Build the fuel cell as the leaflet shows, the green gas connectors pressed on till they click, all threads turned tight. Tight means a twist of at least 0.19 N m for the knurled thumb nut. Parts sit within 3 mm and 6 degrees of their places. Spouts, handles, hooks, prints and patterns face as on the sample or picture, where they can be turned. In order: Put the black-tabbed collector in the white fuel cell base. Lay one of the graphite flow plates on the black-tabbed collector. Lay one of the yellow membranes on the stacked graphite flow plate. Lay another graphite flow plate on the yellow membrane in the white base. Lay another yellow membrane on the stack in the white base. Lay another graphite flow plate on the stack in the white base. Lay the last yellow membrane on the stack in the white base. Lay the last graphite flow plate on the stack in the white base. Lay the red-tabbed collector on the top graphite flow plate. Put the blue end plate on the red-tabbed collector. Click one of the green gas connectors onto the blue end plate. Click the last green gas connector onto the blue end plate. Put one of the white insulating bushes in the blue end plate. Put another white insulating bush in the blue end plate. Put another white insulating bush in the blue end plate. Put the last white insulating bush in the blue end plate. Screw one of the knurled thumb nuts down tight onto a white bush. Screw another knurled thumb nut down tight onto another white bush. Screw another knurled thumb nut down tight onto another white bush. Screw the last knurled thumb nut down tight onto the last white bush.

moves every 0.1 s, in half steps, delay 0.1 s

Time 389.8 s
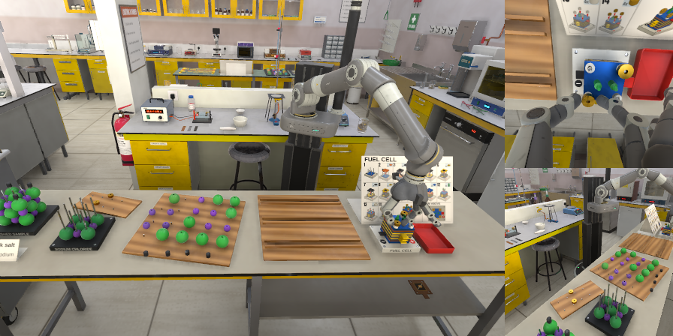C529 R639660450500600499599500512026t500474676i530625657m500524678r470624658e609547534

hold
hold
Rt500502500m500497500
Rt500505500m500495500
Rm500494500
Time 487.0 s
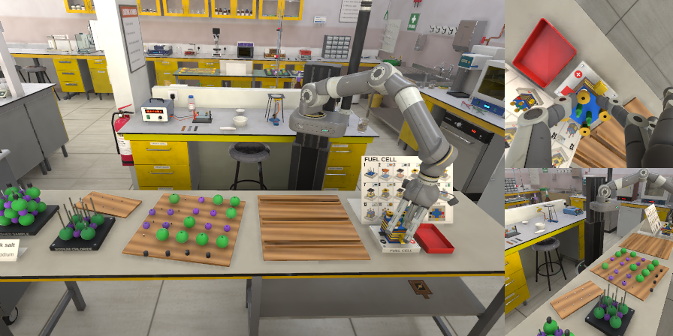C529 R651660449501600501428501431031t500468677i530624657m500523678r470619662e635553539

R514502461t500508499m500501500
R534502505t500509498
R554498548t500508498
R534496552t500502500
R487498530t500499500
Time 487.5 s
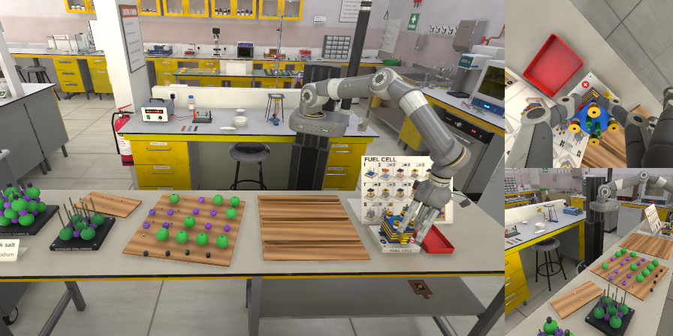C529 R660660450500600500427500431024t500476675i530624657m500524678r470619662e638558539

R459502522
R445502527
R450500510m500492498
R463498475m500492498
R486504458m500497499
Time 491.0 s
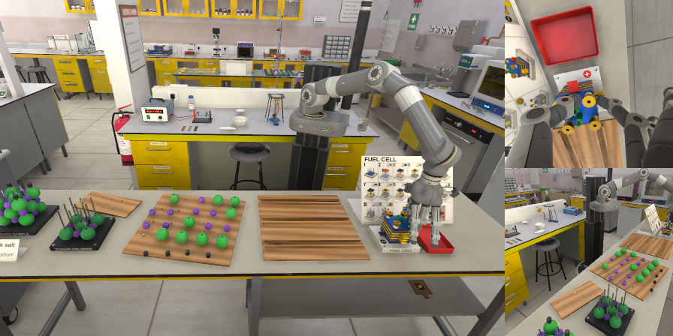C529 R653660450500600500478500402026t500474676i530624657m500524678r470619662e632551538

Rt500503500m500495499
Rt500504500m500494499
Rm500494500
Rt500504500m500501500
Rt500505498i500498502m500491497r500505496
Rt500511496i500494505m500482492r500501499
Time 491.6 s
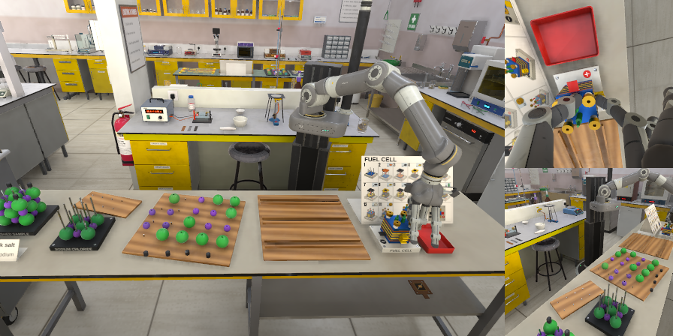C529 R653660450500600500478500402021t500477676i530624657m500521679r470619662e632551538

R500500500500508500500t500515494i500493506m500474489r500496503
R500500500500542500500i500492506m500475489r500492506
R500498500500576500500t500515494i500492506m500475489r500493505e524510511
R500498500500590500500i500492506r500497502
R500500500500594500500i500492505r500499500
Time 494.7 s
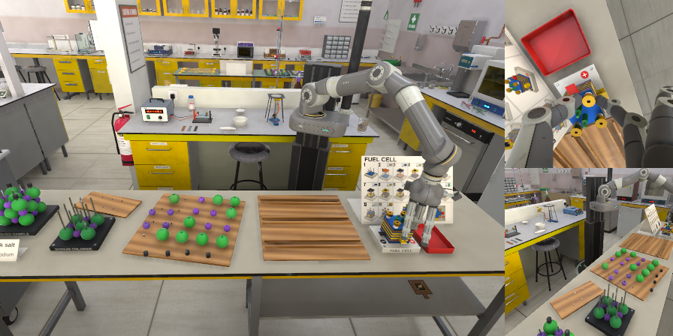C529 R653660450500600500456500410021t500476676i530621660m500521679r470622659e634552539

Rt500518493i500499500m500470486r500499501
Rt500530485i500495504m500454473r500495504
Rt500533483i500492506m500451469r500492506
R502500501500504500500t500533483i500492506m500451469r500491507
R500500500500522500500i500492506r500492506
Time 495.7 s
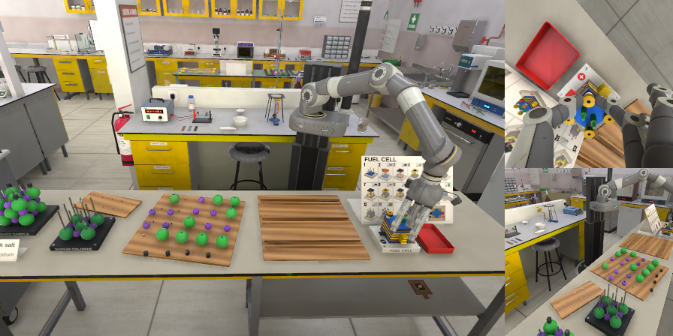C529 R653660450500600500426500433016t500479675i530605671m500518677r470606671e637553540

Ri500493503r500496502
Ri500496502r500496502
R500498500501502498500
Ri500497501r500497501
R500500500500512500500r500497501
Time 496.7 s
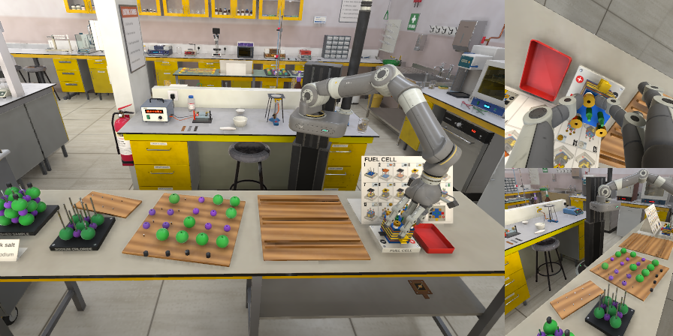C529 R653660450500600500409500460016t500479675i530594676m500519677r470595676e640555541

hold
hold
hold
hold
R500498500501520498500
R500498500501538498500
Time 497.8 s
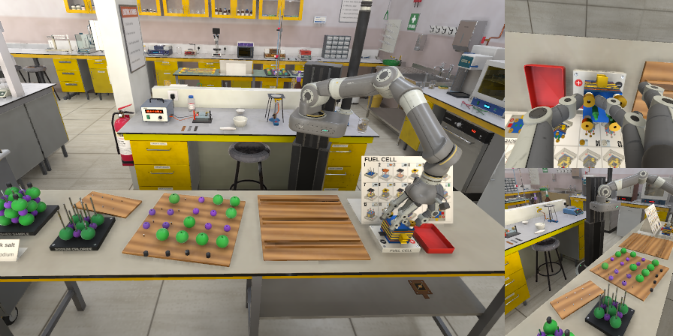C529 R653660450499600500400499495016t500479675i530594676m500519677r470595676e642557542

hold
R500498500t500517493m500473488
R500496500501494498500t500499500m500499500
R500498500501460498500t500498500m500501500
R499498502500424500500t500497500m500502500
R499498502498406499500t500497500m500502500
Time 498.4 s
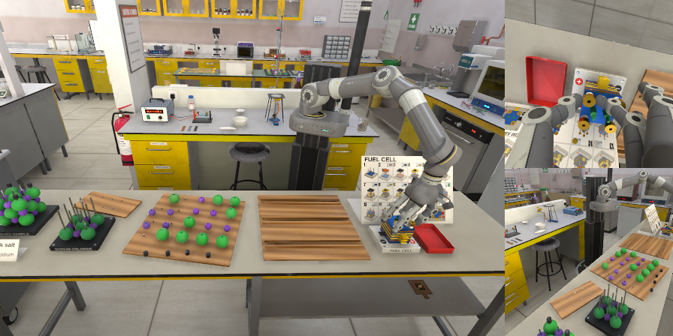C529 R653660450500600500404500474021t500477675i530594676m500521678r470595676e641556542

R500500500500402500500
R498500499500404500500t500499500m500501499
R500500500501410498500i500511494m500502499r500511494e482492491
R499500502500444500500t500499500i500516492r500516492
Ri500517491r500517491
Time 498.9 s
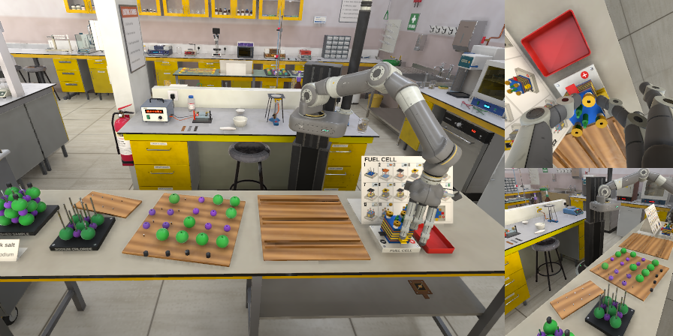C529 R653660450500600500459500409026t500475675i530599674m500524678r470599674e635552539

Ri500515490m500501501r500515490
Rt500499501i500514489r500513490
Rt500503501i500513490m500497501r500512490
Rm500495500
R500500500t500505500m500494500
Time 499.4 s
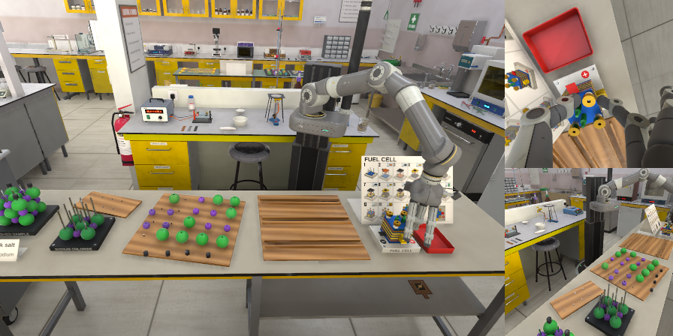C529 R653660450500600500461500408026t500475676i530623658m500524679r470622659e635552539

Rt500506500m500494500
Rt500501499m500498499
Rt500513495i500497502m500479491r500497503
Rt500526488i500494505m500461479r500494505
Rt500534482i500492506m500450468r500493506
R500498500500502500500i500492506m500452469r500492506
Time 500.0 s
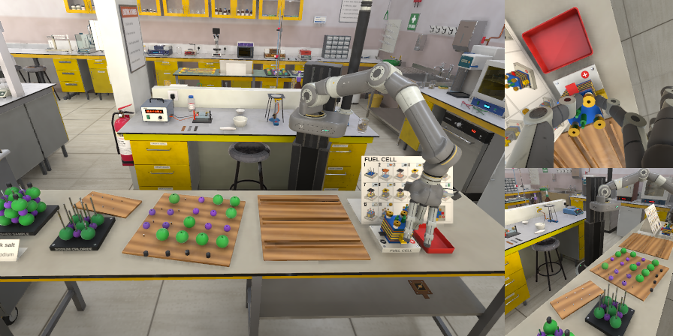C529 R653660450500600500461500408017t500478675i530621660m500519678r470621660e635552539

R500498500500518500500t500534482i500492506m500451469r500492506
R500498500500534500500i500492505r500492506
R500498500500542500500i500492505r500492505
R500498500500540500500i500492505r500492505
R500498500501526498500i500492505r500492505
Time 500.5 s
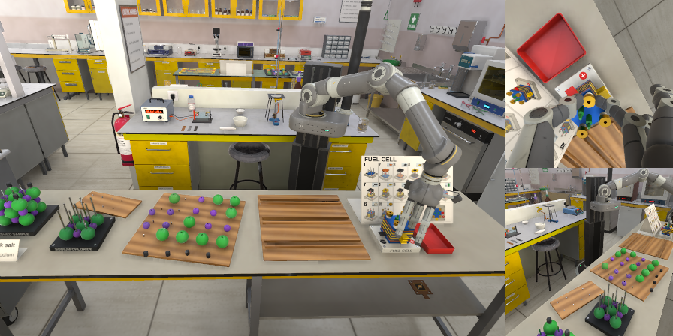C529 R653661450500600500439500421016t500479675i530609668m500519677r470609669e636553540

Ri500492505r500492505
R500498500500502500500i500492504r500492504
Ri500492504r500494503
R500498500500504500500i500494503r500495502
R500498500500518500500m500450468r500496502
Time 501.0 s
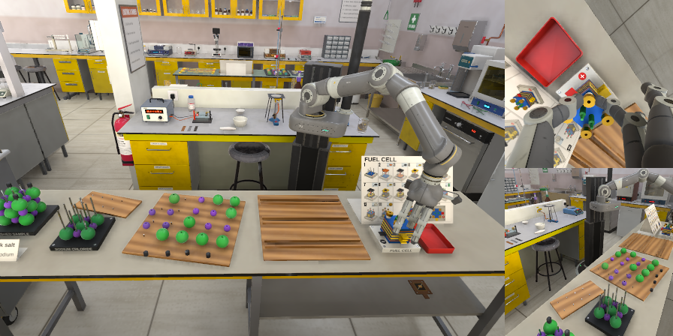C529 R653661450500600500434500425016t500479675i530597675m500519677r470598675e637553540

R500498500500532500500
R500498500501536498500
R500498500501534498500
R500498500500522500500
hold
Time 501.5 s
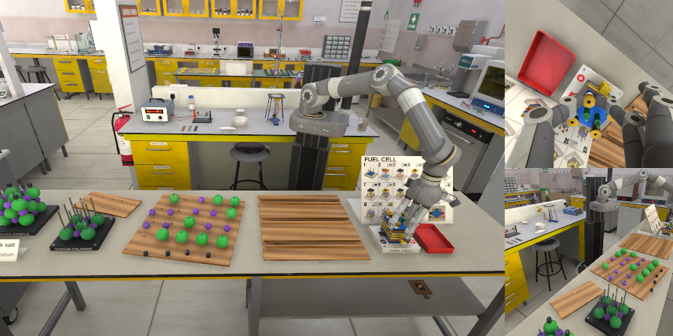C529 R653661450500600500417500445016t500479675i530595676m500519677r470595676e638554540

hold
R499498502500518500500
R499498502500532500500
R500498500500536500500
R500498500501534498500
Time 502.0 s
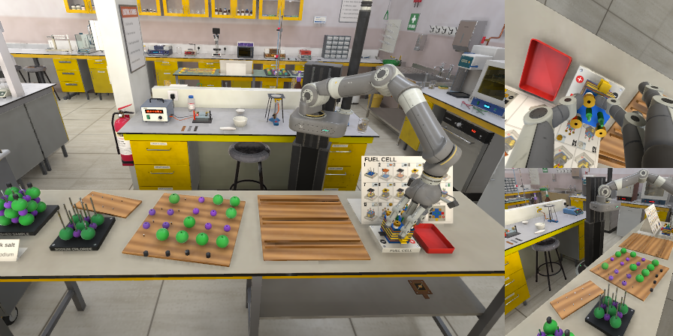C529 R653661450500600500409500459016t500479675i530595676m500519677r470595676e639554541

R499498502501522498500
hold
hold
hold
R500498503500520500500
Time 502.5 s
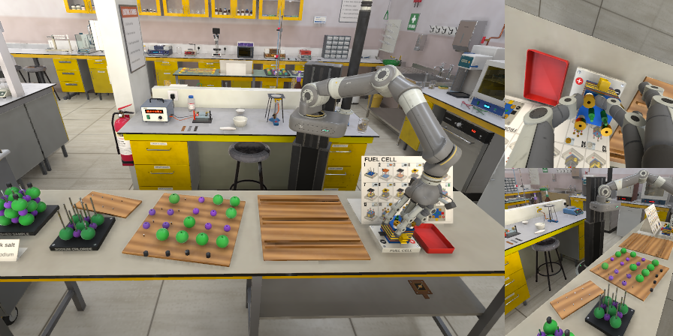C529 R653661450500600500405500470016t500479675i530595676m500519677r470595676e640555541

R500498503500536500500
R498498506500526500500
hold
hold
R499498502500500500500
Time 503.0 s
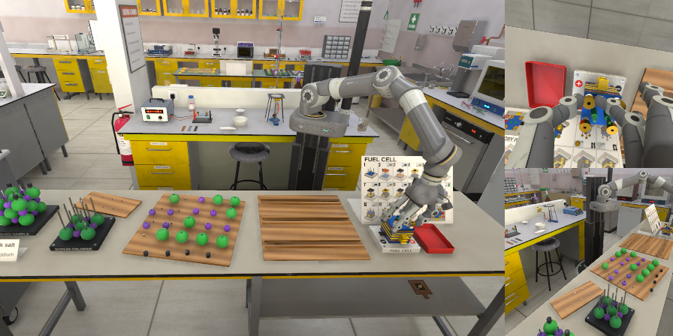C529 R653660449500600499401500487015t500480675i530595676m500519677r470595676e641556542

hold
hold
hold
R499498502500500500500
hold
hold
hold
R499498502500500500500
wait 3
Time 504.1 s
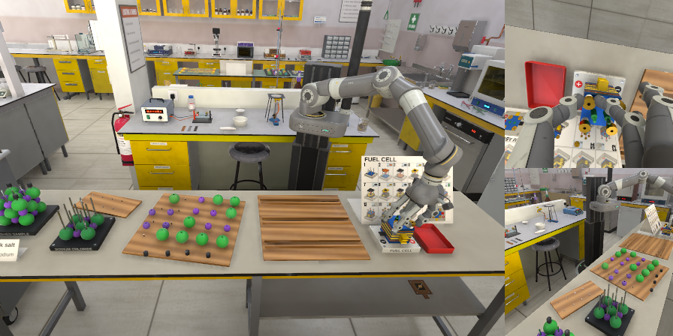C529 R653661449499600499401499486015t500480675i530595676m500518677r470595676e641556542

hold
Rt500519492m500470486
Rt500502499m500497499
Rt500499500m500501500
Rt500497500m500502500
Rt500497500m500502500
hold
R500500500t500498499m500502499
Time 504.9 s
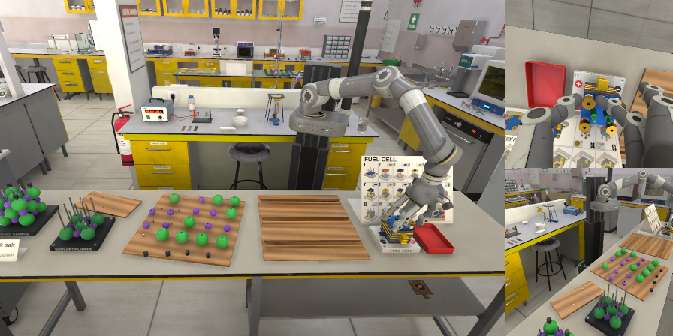C529 R653660449499600499401499486022t500476675i530595676m500522678r470595676e641556542

Rt500499500i500504498r500504498
Rt500499500i500516491m500502500r500516491
Rt500498501i500520489r500520488
R499498502i500520488r500519488
R500498507501502498500i500515489r500514490
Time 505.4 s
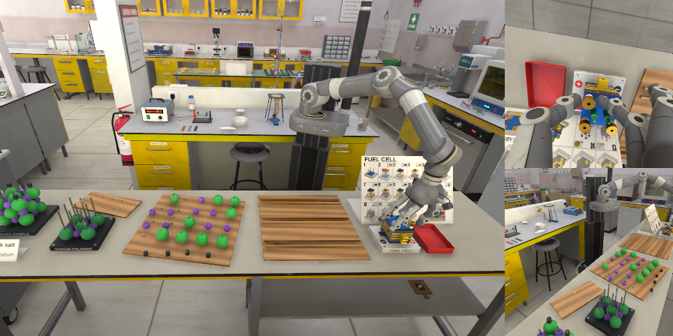C529 R653660449499600499401499486026t500474675i530612667m500524678r470610668e641556542

R500498507503486500500m500501500r500510492
R499498504503454500500r500507494
R500498500501430498500i500505496r500505496
R500498500500422500500
R499498502500422500500t500499500i500505496
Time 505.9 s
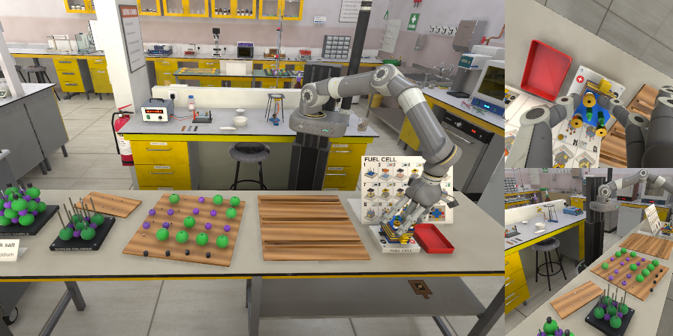C529 R653660450500600500414500450028t500474676i530621660m500525678r470624657e639554541

R502500501500422500500
R500500500500436500500
R500500500500468500500
Ri500502498
hold
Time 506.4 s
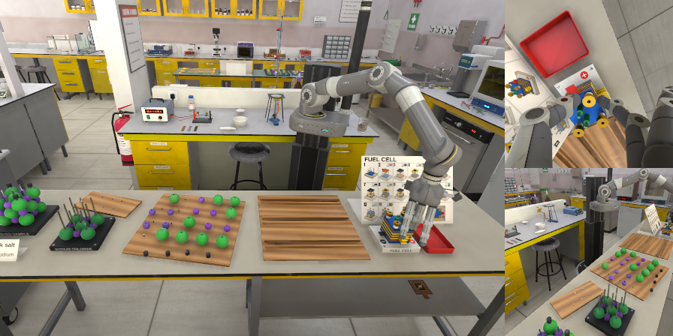C529 R653660450500600500451500413029t500473676i530623659m500525678r470625657e634552539

hold
Rt500504500i500502498m500496500
hold
Rt500504500m500496500
Rt500504500m500496500
Rt500504500m500501500
Rt500504499m500493498
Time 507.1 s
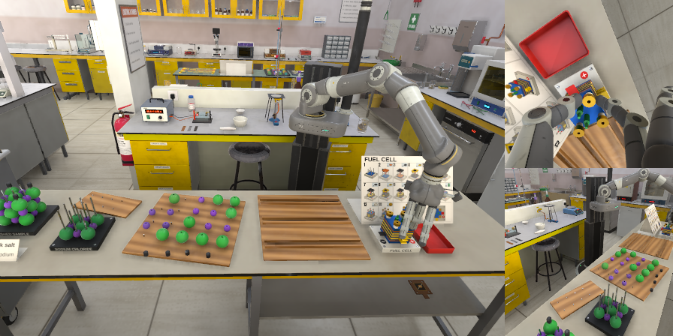C529 R653660450500600500450500413021t500477676i530622659m500522678r470625657e634552539

Rt500517493i500499500m500473488r500495505
Rt500528486i500496503m500455475r500493506
Rt500533482i500493506m500450468r500493506
Rt500534482i500494505r500492506
R499498502500510500500i500495503m500451469r500492506
R500498500500532500500t500533483i500495503r500492506
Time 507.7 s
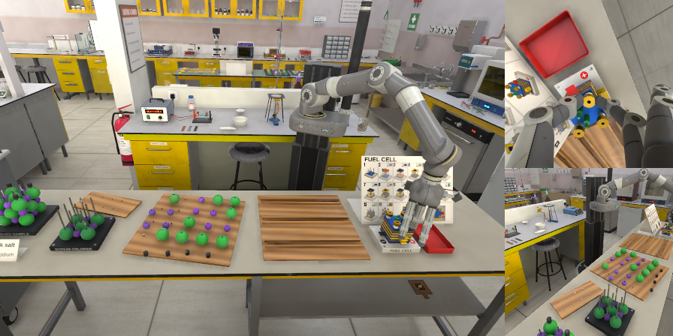C529 R653660450500600500450500413016t500480675i530614666m500519677r470617663e634552539

R500498500500538500500r500492505
R500498500501522498500i500501499r500492505
Rr500493504
R496498502500502500500r500493504
hold
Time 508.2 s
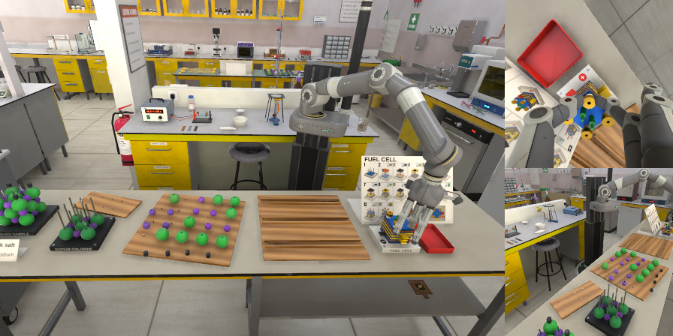C529 R654660450500600500434500425016t500480675i530603673m500519677r470605671e635553539

Ri500505497r500495503
R499498502
hold
hold
hold
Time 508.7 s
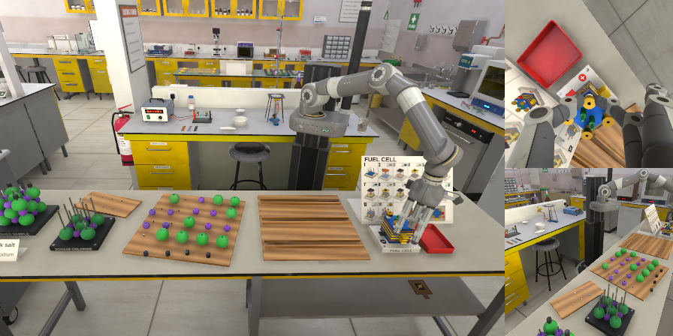C529 R654660450500600500433500426015t500480675i530607671m500519677r470599675e636553539

R499498502500500500500
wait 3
Rt500525488m500461479
Rt500509497m500485495
Rt500499500m500501500
Rt500498500m500502500
Rt500497500m500502500
hold
R500500500
Rm500500499
hold
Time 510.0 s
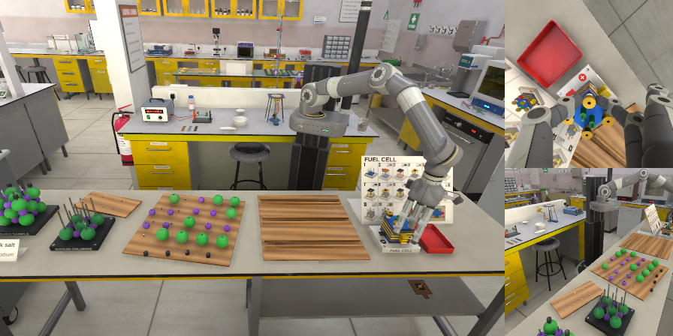C529 R654660450500600500433500426023t500476675i530608671m500522677r470599675e636553539

R497498500
R495498504
hold
R499498502500494500500
R500500500500462500500
R500500500500434500500
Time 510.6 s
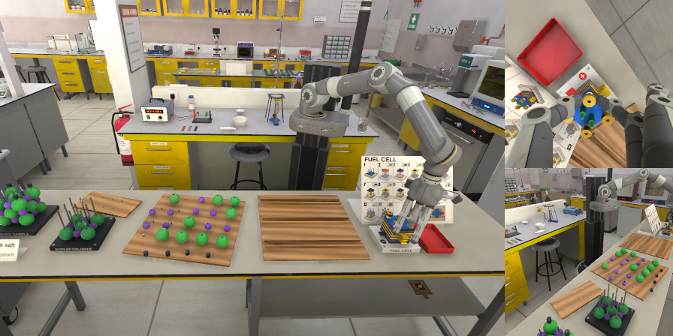C529 R653660450500600500438500422023t500476675i530608671m500523677r470599675e636552540

R498500499500452500500
R500500500500484500500
hold
R500500500500500500500
Rt500503500i500517487m500498501r500526482
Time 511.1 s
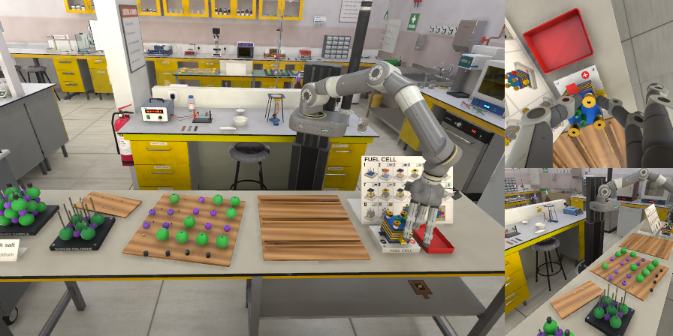C529 R654660450500600500462500407023t500476675i530608671m500523677r470599675e633551539

Ri500517486
Rt500499501m500497501
Rt500499500m500499500
Rt500512495i500504497m500481492r500501499
Rt500526488i500500499m500463480r500496504
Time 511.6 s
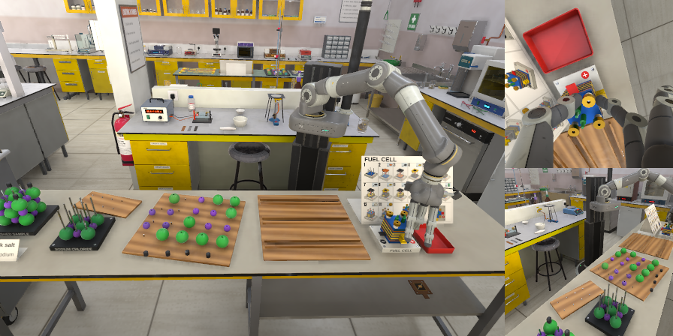C529 R653660450500600500462500407022t500476676i530619662m500521678r470624658e633551538

Rt500535482i500496503m500452469r500492507
Rt500533483i500492506m500453471r500492507
Ri500492506r500490507
Ri500492506r500492505
R497498500500502500500i500492505r500494504
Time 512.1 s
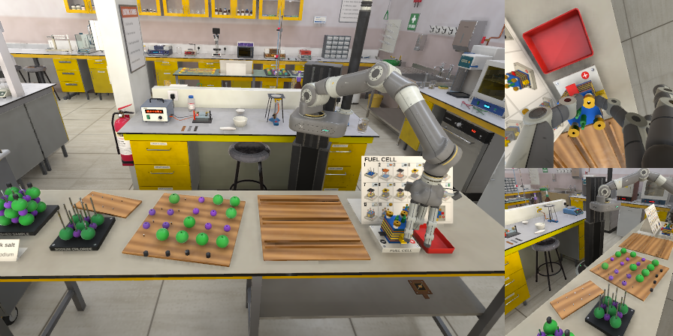C529 R654661450500600500462500407016t500479674i530613667m500519676r470612667e633551538

R497498500500514500500i500492505r500492505
R497498500501528498500i500492505r500492505
R499498502501532498500i500492504
R500498500500532500500m500453471r500495502
R500498500500520500500
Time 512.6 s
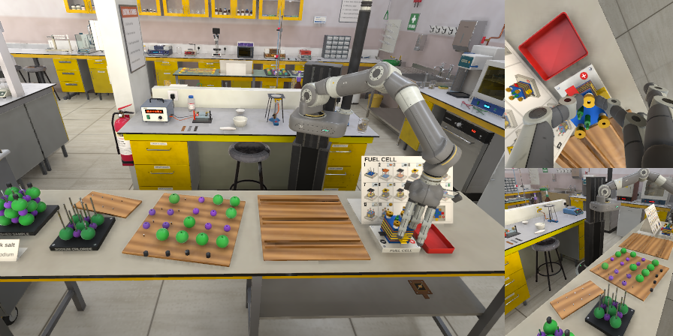C529 R653660450500600500445500417016t500479674i530601674m500519676r470602673e634552539

R500498500i500496502r500497501
Ri500496502r500495502
hold
R500498500500504500500
R500498500500516500500
R499498502500526500500
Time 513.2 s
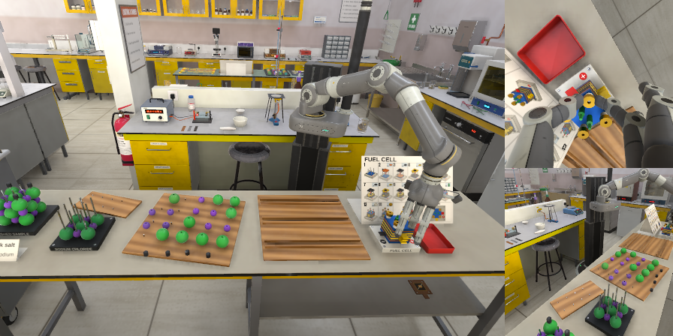C529 R654660450500600500440500420016t500479674i530595676m500519676r470596676e635552539

R497498500502520501500
R495498504
hold
hold
R499498502500500500500
hold
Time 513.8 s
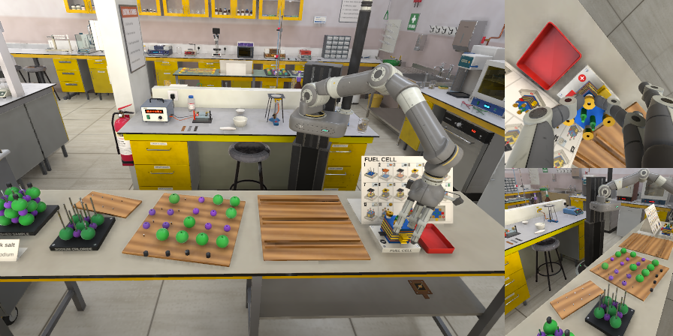C529 R654660450500600500431500428015t500480674i530595676m500519676r470595676e636553539

hold
hold
R499498502
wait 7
Rt500525488m500461479
Rt500510496m500484494
Rt500499500m500500501
R500500500t500498500m500501500
R500500500t500497500m500502500
Rt500497500m500503499
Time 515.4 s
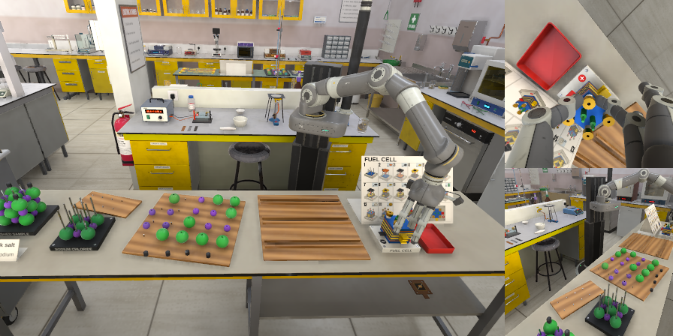C529 R654660450500600500431500428020t500478674i530595676m500521677r470595676e636553539

Rt500487501i500513493m500513500r500513493
Rt500486501i500517491m500515500r500517491
Ri500520487m500511501r500517490
Ri500516489r500515489
Ri500513490r500513490
